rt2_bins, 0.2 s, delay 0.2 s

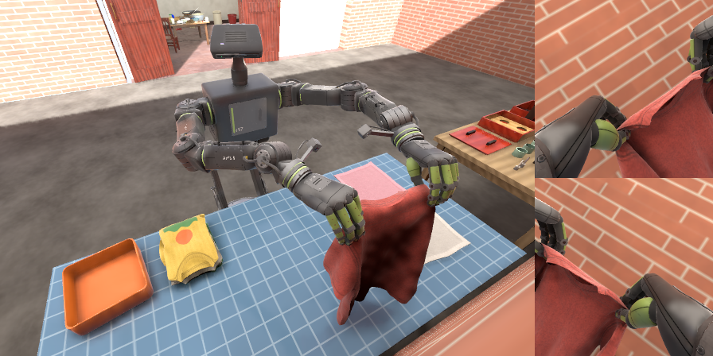R 786 -61 1217, 64 25 -73, 71 17 68, 0, tips 15 39 125, 22 50 126, 5 47 126, -13 47 122, -27 49 109. L 791 136 1217, 64 -23 -74, -72 17 -68, 0, tips 15 -44 123, 19 -57 125, 3 -54 124, -12 -51 122, -27 -53 109. Base. Camera 957 -333 1607, -66 32 -68, 44 90 0

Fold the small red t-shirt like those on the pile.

0 111 127 107 126 129 133 255 128 128 128 128 128 128 128 128 128 128 128 128 128 128 128 111 128 106 129 129 123 255 128 128 128 128 128 128 128 128 128 128 128 128 128 128 128 128 128 128
